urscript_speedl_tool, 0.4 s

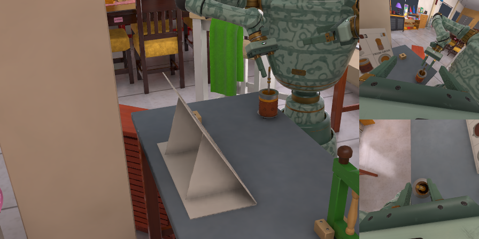R 300 572 1455, 24 81 -53, -91 0 -41, 40. L 398 389 1285, -77 31 56, 58 -4 81, 110. Base. Camera 751, -3 46 89, 100 6 0

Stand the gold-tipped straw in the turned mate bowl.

speedl(in_tool([0.085, -0.002, -0.187, 0.00, 0.00, 0.00]), a=5) # right
rq_move(162) # right
speedl(in_tool([0.000, 0.000, 0.000, 0.00, 0.00, 0.00]), a=5) # left
rq_move(0) # left
set_base([0.000, 0.000, 0.000])
